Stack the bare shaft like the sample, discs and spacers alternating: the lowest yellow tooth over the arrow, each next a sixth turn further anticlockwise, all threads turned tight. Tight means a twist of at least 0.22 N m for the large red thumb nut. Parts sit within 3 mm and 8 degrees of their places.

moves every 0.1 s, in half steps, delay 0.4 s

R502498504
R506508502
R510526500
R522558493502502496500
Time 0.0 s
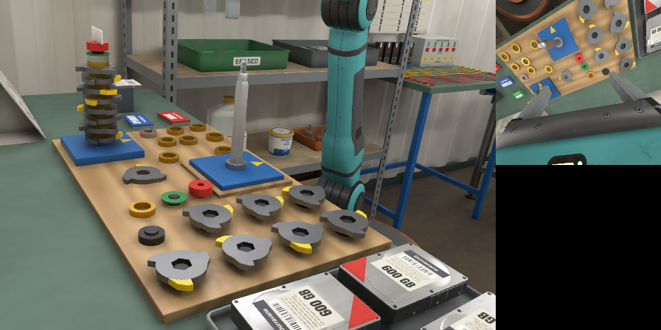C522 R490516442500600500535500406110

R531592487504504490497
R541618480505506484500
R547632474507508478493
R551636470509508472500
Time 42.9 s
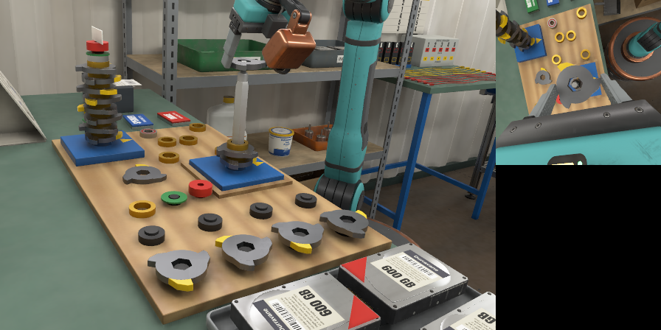C522 R502541469476589538585500553081

R502596502
R502602504
R502596504
R502586504
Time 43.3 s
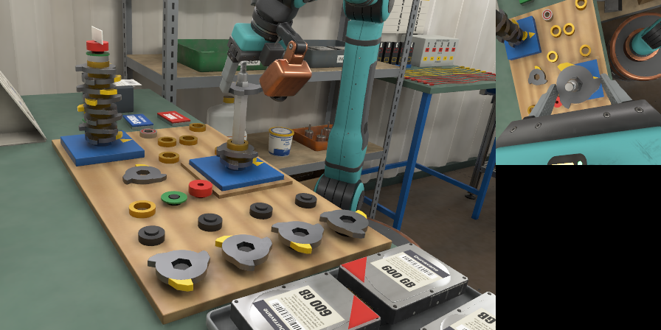C522 R502553468476589538585500553081

R502564502
R502542502498500502500
R502520502
hold
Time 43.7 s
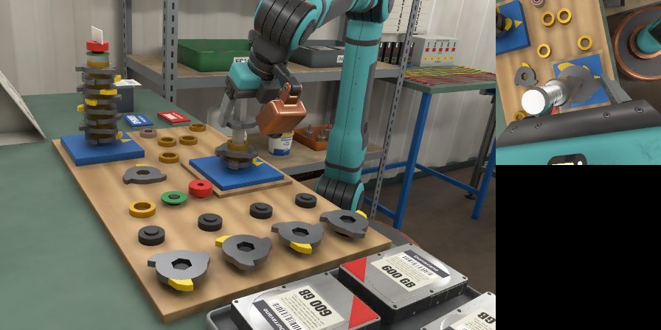C522 R502570468476589538585500553081

R502498504500500500500
hold
hold
R500496504500500500513
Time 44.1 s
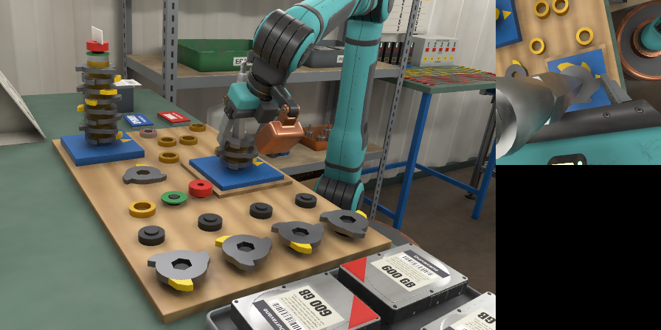C522 R502578468475589538585501553081

R500492504
R500478504
R502464500
R504456490
R503458476
R491470442500496500500
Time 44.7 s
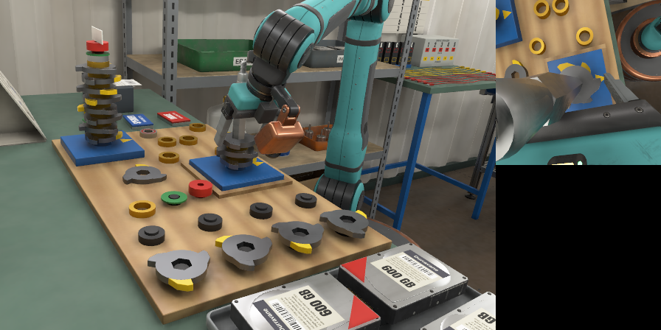C522 R502577469475589538585501553094

R478486413500488500494
R457504390500472498500
R441516385500456498488
R425524389500442498500
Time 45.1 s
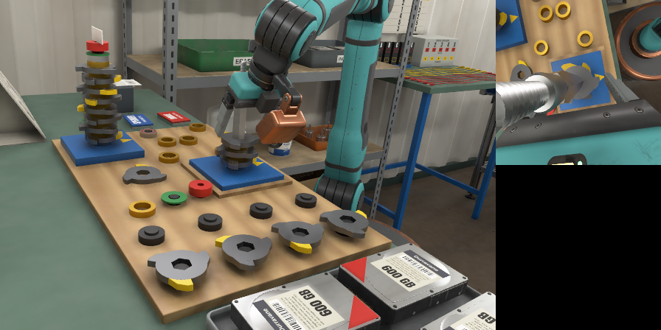C522 R502571467475589538585501553094

R415526396498434500488
R408530404498428500500
R404532410498426502495
R400534416500428502500
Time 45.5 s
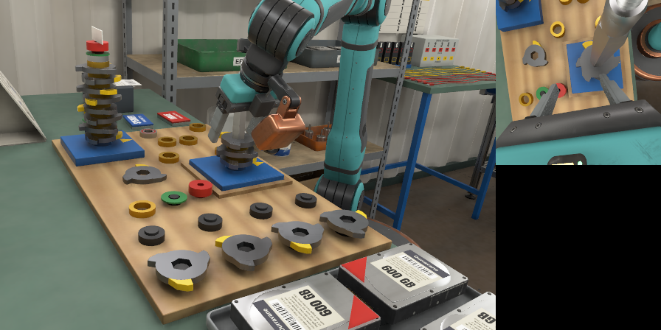C522 R496571451471589535577500563076

R398534425500436502500
R411534440500448502500
R428532455498462502500
R453524474498478502500
